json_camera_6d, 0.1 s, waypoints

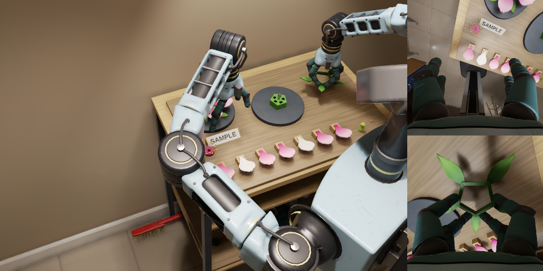R 405 -192 1528, 1 64 77, 98 16 -14, 56, tips 19 -35 131, 19 37 131, -19 15 130, -19 -13 130. L 59 -64 1199, 1 65 76, 74 -52 43, 112, tips 19 66 131, 19 -66 131, -19 -66 131, -19 66 131. Base. Camera 1132, -1 -65 -76
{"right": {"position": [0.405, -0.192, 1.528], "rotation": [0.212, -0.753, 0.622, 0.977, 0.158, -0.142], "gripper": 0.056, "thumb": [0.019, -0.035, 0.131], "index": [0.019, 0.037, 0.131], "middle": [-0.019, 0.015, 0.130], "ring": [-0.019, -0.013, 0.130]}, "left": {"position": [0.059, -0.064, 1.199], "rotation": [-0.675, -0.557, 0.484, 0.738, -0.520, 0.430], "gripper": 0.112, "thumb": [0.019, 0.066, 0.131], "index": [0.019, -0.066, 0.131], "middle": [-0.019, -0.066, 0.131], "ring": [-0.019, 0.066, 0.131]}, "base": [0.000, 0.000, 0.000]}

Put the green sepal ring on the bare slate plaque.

{"right": {"position": [0.373, -0.192, 1.503], "rotation": [0.207, -0.750, 0.628, 0.978, 0.149, -0.144], "gripper": 0.041, "thumb": [0.019, -0.024, 0.129], "index": [0.019, 0.020, 0.128], "middle": [-0.019, 0.002, 0.124], "ring": [-0.019, 0.000, 0.124]}, "left": {"position": [0.058, -0.064, 1.200], "rotation": [-0.675, -0.558, 0.483, 0.738, -0.521, 0.429], "gripper": 0.112, "thumb": [0.019, 0.066, 0.131], "index": [0.019, -0.066, 0.131], "middle": [-0.019, -0.066, 0.131], "ring": [-0.019, 0.066, 0.131]}, "base": [0.000, 0.000, 0.000]}
